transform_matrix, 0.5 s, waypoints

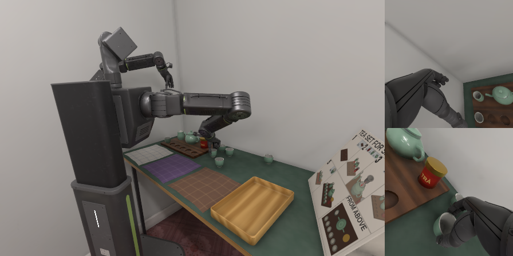R 427 -337 41, 0 0 -100, 96 -28 0, 41, tips 13 10 105, 20 64 105, 5 64 105, -8 33 49, -18 33 44. L 568 -18 439, 0 0 -100, -100 0 0, 81, tips 13 10 103, 18 -89 104, 3 -90 105, -11 -90 102, -24 -88 86. Base. Camera -581 -550 483, 91 31 -27, 30 -95 -6
right matrix: 0.280 0.960 0.000 0.427 0.960 -0.280 -0.001 -0.337 -0.001 0.000 -1.000 0.041; gripper: 0.041; thumb: 0.013 0.010 0.105; index: 0.020 0.064 0.105; middle: 0.005 0.064 0.105; ring: -0.008 0.033 0.049; little: -0.018 0.033 0.044
left matrix: 0.000 -1.000 -0.002 0.568 -1.000 0.000 0.002 -0.018 -0.002 0.002 -1.000 0.439; gripper: 0.081; thumb: 0.013 0.010 0.103; index: 0.018 -0.089 0.104; middle: 0.003 -0.090 0.105; ring: -0.011 -0.090 0.102; little: -0.024 -0.088 0.086
base: 0.000 0.000 0.000

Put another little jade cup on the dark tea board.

right matrix: 0.266 0.964 0.002 0.425 0.964 -0.266 0.002 -0.285 0.002 0.001 -1.000 0.085; gripper: 0.026; thumb: 0.013 0.022 0.103; index: 0.019 0.058 0.105; middle: 0.005 0.059 0.104; ring: -0.009 0.034 0.048; little: -0.018 0.034 0.043
left matrix: 0.000 -1.000 -0.002 0.568 -1.000 0.000 0.001 -0.018 -0.001 0.002 -1.000 0.439
